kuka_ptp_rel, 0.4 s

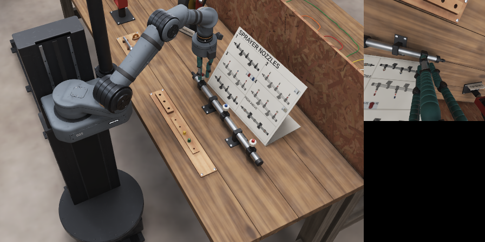R joints -49 -59 52 68 -20 71 120, 16 559 116, 1 -1 -100, -52 -85 0, 25. Torso joints 790. Base. Camera 1163 -137 1426, -56 29 -77, 46 89 0

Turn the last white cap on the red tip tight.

PTP_REL {A1 -0.17, A2 0.15, A3 0.11, A4 -0.21, A5 -0.14, A6 0.27, A7 3.24}
GRIP(19.9)
